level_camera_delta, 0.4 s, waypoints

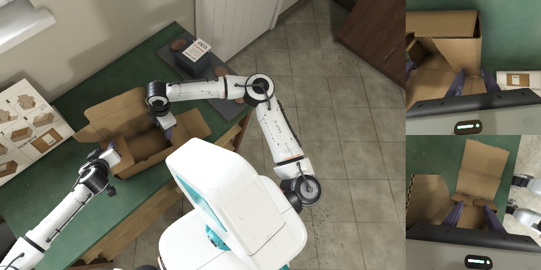R -146 961 431, -6 100 -2, 57 2 -82, 60. L -355 955 354, -19 72 67, -84 24 -49, 47. Base. Camera 1052, 1 92 39, 100 -1 0

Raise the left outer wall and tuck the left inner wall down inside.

R498505504499500499499 L498504504500500504499 B500500499
